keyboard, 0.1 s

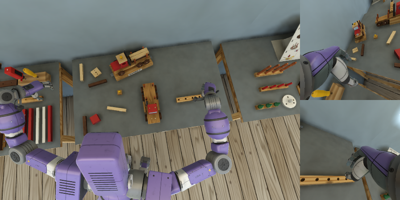R 328 1009 310, 1 100 7, 30 -7 95, 21, tips 15 29 124, 24 65 125, 6 65 125, -10 40 66. L -612 944 283, 0 100 0, -60 0 -80, 67, tips 15 -6 125, 24 -88 126, 6 -88 125, -10 -40 66. Base. Camera 1181, 0 97 25, 100 0 0

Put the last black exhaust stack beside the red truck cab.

R> d22 f2 w3 e4
